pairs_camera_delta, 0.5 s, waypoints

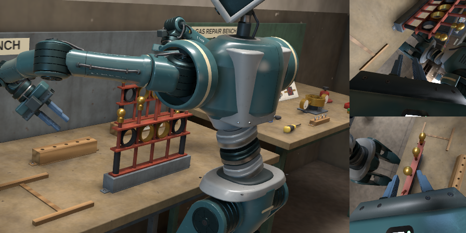R -44 -121 1604, -22 93 -30, -97 -17 17, 48. L -335 18 1406, 70 66 28, 71 -70 -12, 26. Base. Camera 700, 12 -95 -29

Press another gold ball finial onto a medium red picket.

R: position x=+93 y=+41 z=+161 | L: position x=+0 y=+0 z=+0 rotation rx=-0.1 ry=+0.0 rz=+0.0 | base forward=+0 left=+0 turn_left=+0.0
